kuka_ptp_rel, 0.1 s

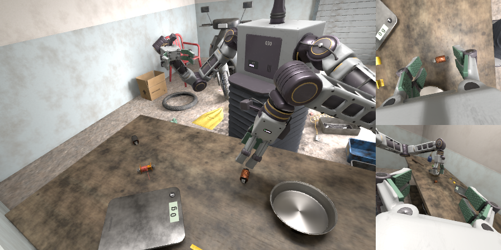R joints 31 27 -3 118 -75 80 -36, 500 -95 1171, 7 99 -15, 100 -6 4, 112. L joints 40 64 -19 106 -94 98 -26, 560 377 1018, 22 -30 -93, -81 -59 0, 72. Torso joints 286. Camera 889 673 1415, -37 -74 -56, -85 51 -11

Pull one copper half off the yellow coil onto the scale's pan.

R: PTP_REL {A1 -0.04, A2 0.01, A3 0.02, A4 0.05, A5 0.00, A6 -0.01, A7 0.01}
L: PTP_REL {A1 -1.41, A2 0.06, A3 -0.31, A4 0.24, A5 -0.62, A6 -1.50, A7 -0.22}
